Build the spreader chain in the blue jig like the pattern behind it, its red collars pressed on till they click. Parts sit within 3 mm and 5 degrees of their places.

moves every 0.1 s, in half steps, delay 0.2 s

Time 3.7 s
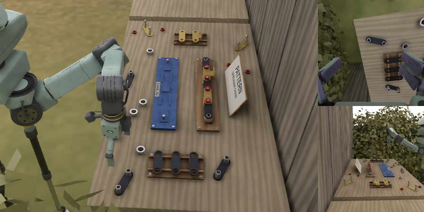C543 R466727442500600500520500598120e454698525

hold
R500502510
R499506526500498500481
R498510552500494500500
R496516578500492500500
R495522600500490500500
R496524612500486500500e445512606
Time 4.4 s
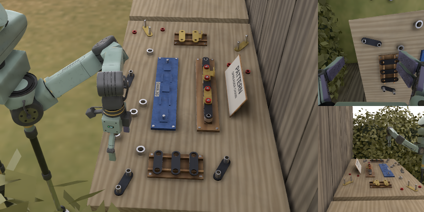C543 R465728450500600500518500598107e453699531

R496524620500484502500e426502612
R494522620502484502500e423508601
R494526622502482502500e407504599
R494526622502482502500e405508587
R494524622502480500500e396504577
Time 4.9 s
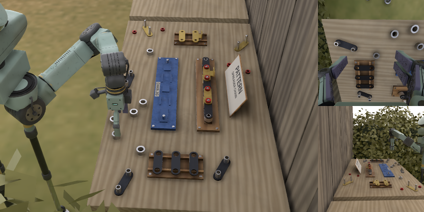C543 R464735482500600500504500600101e437704560

R496526622500480500500e394508567
R496526618500482500500e398510555
R496524618502482500500e399504541
R496524622502482500500e405512535
R494524618502482502500e411506525
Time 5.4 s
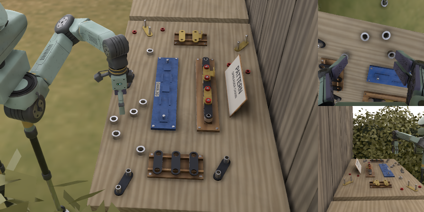C543 R463742512500600499487501599101e409706580

R496528618502484502500e414500517
R496534620502484500500e424516516
R495544600502488498500e444534516
R497562582502490500500e458544515
R500560550502494500500e476536511
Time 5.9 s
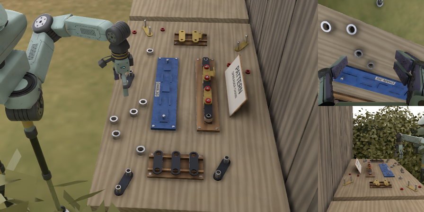C543 R461751548500600499470501595101e384709588

R501548522e490526506
R502528506e498510502
R502510500e500502500
hold
hold
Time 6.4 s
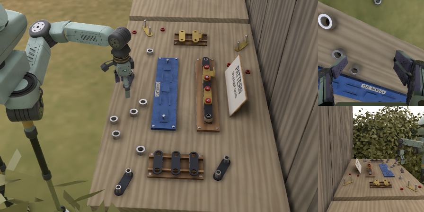C543 R461763557500600500467500594101e378718590

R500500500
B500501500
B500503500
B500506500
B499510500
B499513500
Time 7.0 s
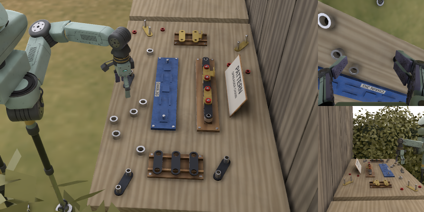C543 R461763558500600500467500594101e378718591

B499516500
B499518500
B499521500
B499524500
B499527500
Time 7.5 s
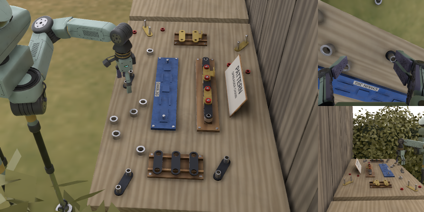C543 R462763566500600500467500594101e379718598

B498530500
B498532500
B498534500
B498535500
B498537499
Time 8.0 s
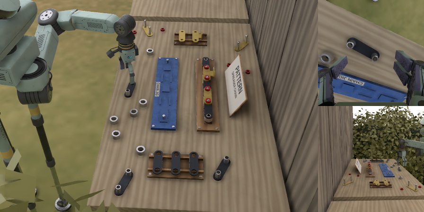C543 R464763583500600500467500594101e381718613

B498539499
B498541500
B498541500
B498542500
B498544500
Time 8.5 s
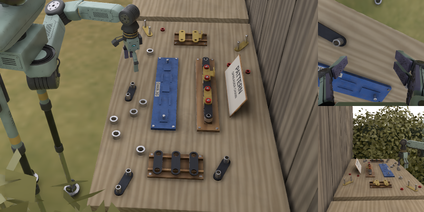C543 R468763604500600500467500594101e385718634

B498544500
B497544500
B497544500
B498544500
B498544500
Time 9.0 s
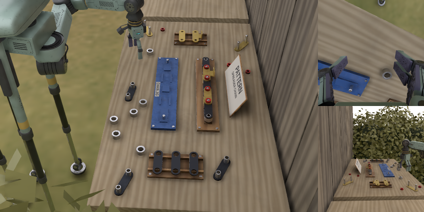C543 R471763628500600500467500594101e388718658

B498544500
B498543500
B498542500
B497540500
B498538499
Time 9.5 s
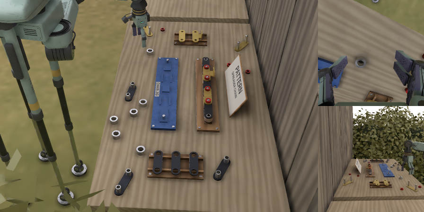C543 R475763652500600500467500594101e392718682

B498537499
B498536500
B498534500
B498531500
B499528500
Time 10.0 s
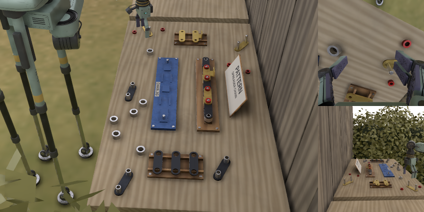C543 R479763672500600500467500594101e396718703

B499527500
B499524500
B499522500
B499519500
B499515500
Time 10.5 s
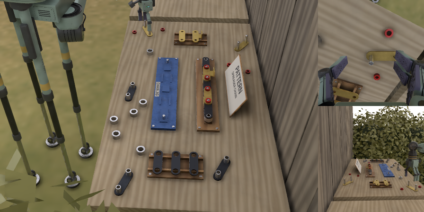C543 R481763687500600500467500594101e398718718

B499512500
B499509500
B500506500
B500503500
hold
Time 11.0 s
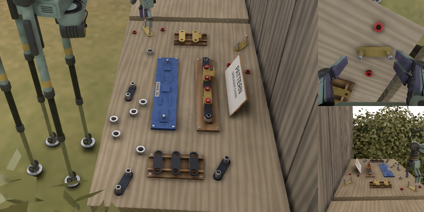C543 R482763694500600500467500594101e399718727

hold
R500508506
R500520512
R498532512
R500538506
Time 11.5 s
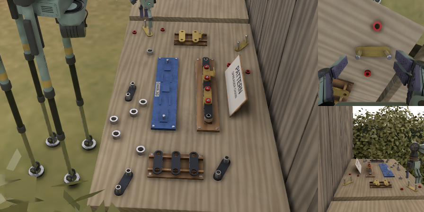C543 R482764695500600500467500594101e399718727

R500534500
R500522500500500500473
R500510500
hold
R500500500
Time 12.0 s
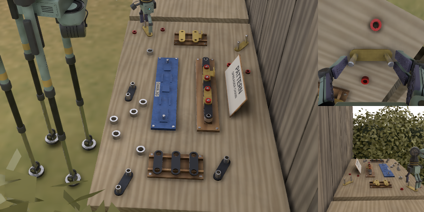C543 R482772696500600500467500594099e398723728

hold
hold
hold
hold
R500498500
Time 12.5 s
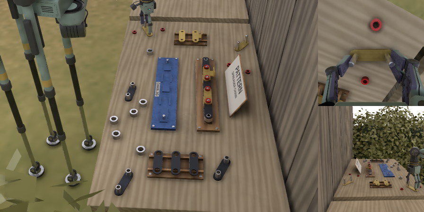C543 R482772696500600500467500594086e398723728

R500484500
R502468496
R505450478
R511442454500502500500
R518458421500506500500
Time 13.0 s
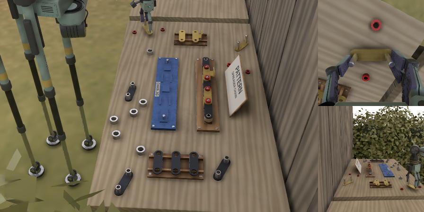C543 R482768695500600500467500594086e399721728

R523480395500510500500
R524494389500512500500
R526498385498514500500e585476475
R526500383498514500500
R526500385500514500500
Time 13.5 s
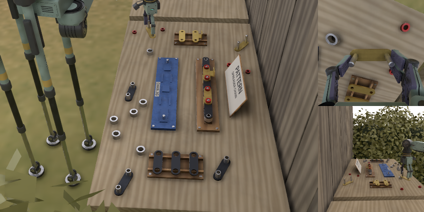C543 R488760671500600501475499597086e414713725

R526498383498516500500
R526498385498516500500
R526500387498514498500
R526500387498514498500
R526498387500514498500e584484425
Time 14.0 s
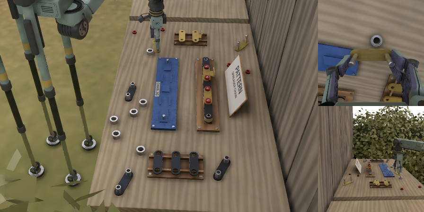C543 R495760639499600501489499599086e440708713

R526498385500514500500e579482417
R526500383498514500500
R524502389498512498500
R523506403500510498500
R519514419500508498500
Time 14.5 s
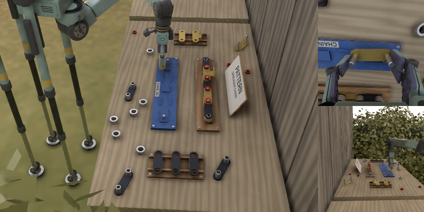C543 R502760606499600500502500600086e464704691

R512524448
R505528478
R504518496
hold
hold
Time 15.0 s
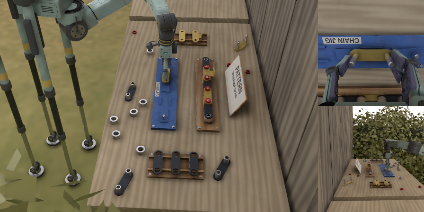C543 R506766591500600501507499600086e474706676

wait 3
R500500500
R502502500
R504506500
R502508500
R500508500
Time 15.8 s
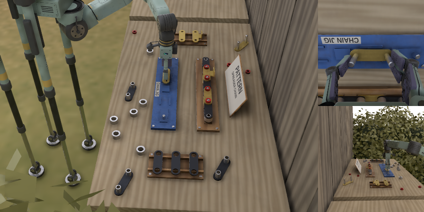C543 R506766591500600500507500600086e474707676

R500506500
R500506500
R500508500
R500506500
hold
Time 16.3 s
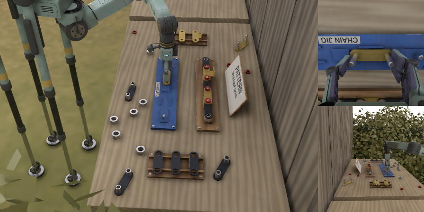C543 R506769591500600500507499600086e475708676

R500502500500500500500
hold
hold
R500500500
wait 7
R500500500500500500511
hold
hold
hold
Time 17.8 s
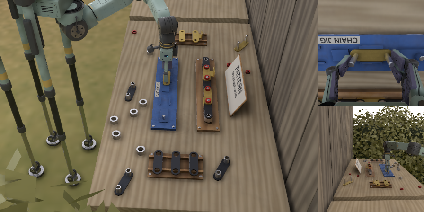C543 R506769591500600500507500600087e475708676

hold
hold
R500496500
R500484500
R500464500
R502436502
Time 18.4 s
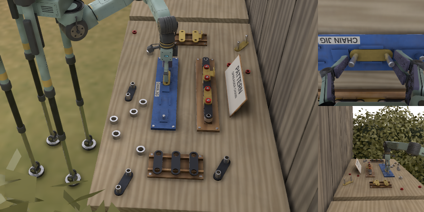C543 R506769591500600500507500600097e475708676

R508422512500494500504
R523442535500470500500e489492516
R540474559500446500500e491512528
R546492565500436502500
R542498561500434502500
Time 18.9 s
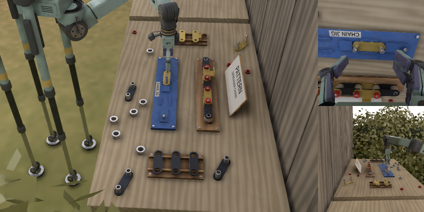C543 R509754595501600500497500600101e472703677

R536500555500436500500
R534500551500436498500
R534502549502434500500
R534502549502434500500
R534500547500436500500e496514514
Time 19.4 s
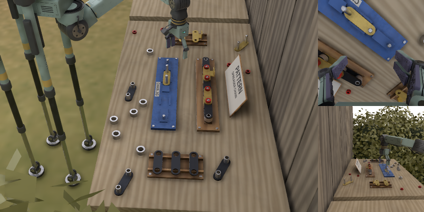C543 R519753610500600499444500583101e468703684

R531500545500436498500e498516514
R531500545500434500500e494502510
R532500547500434500500
R534500549502434500500
R534500547502434500500
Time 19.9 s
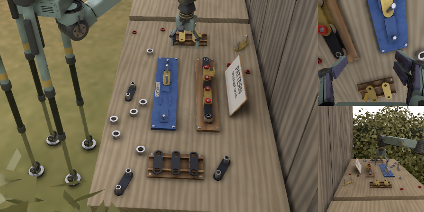C543 R529753624500600500404500528101e466704688

R532500547500436498500
R534500553500434498500
R538504555500436500500
R540514553500438500500
R538530553502438500500
